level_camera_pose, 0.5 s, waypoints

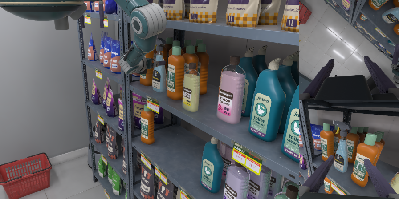R 15 249 1076, 38 19 90, 92 -4 -38, 80. L -253 101 1158, 0 100 0, 98 0 -21, 80. Camera 1647, 0 36 93, 100 0 0
R504562519538519590592496462080 L437525540500600500598500479080

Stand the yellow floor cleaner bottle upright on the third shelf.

R521561482578511561562500421080
